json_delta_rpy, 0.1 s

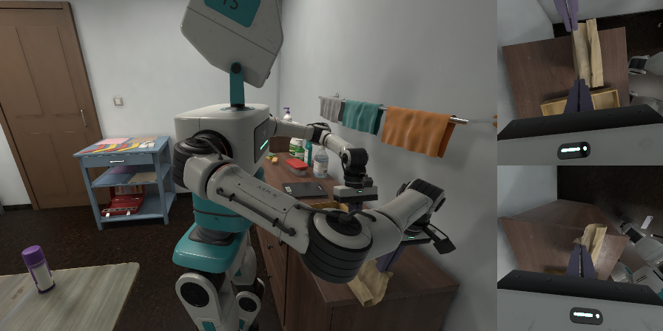R 503 -70 92, -9 22 -97, -92 -39 0, 4. L 447 59 93, 9 -22 -97, -92 -39 0, 2. Base. Camera 291 -664 588, -26 90 -35, 96 27 -2

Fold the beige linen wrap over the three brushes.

{"right": {"position": {"x": -7.0, "y": -3.7, "z": 2.1}, "grip": 0.05}, "left": {"position": {"x": -7.4, "y": -3.1, "z": 2.5}, "grip": 0.04}}
